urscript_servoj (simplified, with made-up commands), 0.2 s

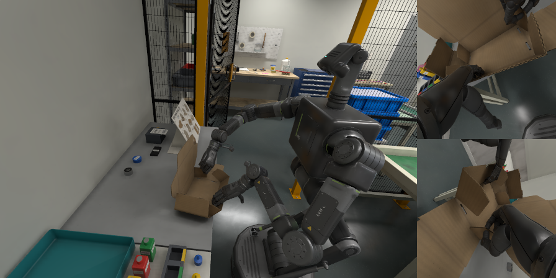R joints 59 43 -81 96 74 -35 -53, 497 -95 848, 47 2 -88, -4 100 0, 0, tips 17 36 106, 19 50 107, 7 45 63, -10 43 56, -22 42 51. L joints 25 27 -63 120 -1 -94 71, 359 74 816, 0 0 -100, -99 -11 0, 96, tips 15 22 117, 21 -115 118, 4 -117 119, -12 -117 116, -28 -113 96. Torso joints 340. Base. Camera 451 715 1523, 3 -87 -49, -100 -6 5
right: servoj([1.0319, 0.7438, -1.4189, 1.6713, 1.2924, -0.6058, -0.9250])
right: rq_move(255)
right: set_thumb([0.017, 0.036, 0.106])
right: set_index([0.019, 0.050, 0.107])
right: set_middle([0.007, 0.045, 0.063])
right: set_ring([-0.010, 0.043, 0.056])
right: set_little([-0.022, 0.042, 0.051])
left: servoj([0.4374, 0.4656, -1.1022, 2.0942, -0.0215, -1.6449, 1.2439])
left: rq_move(0)
left: set_thumb([0.015, 0.022, 0.117])
left: set_index([0.021, -0.115, 0.118])
left: set_middle([0.004, -0.117, 0.119])
left: set_ring([-0.012, -0.117, 0.116])
left: set_little([-0.028, -0.113, 0.096])
set_torso([0.340])
set_base([0.000, 0.000, 0.0000])

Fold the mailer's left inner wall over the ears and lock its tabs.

right: servoj([1.0302, 0.7430, -1.4199, 1.6685, 1.2930, -0.6047, -0.9270])
right: rq_move(254)
right: set_thumb([0.020, 0.051, 0.098])
right: set_index([0.023, 0.036, 0.096])
right: set_middle([0.007, 0.044, 0.063])
right: set_little([-0.021, 0.041, 0.051])
left: servoj([0.4629, 0.4716, -1.0835, 2.0979, 0.0161, -1.6442, 1.2153])
left: set_thumb([0.015, 0.023, 0.117])
left: set_middle([0.004, -0.116, 0.119])
left: set_ring([-0.012, -0.116, 0.116])
left: set_little([-0.028, -0.114, 0.096])
set_base([0.000, 0.000, 0.0003])
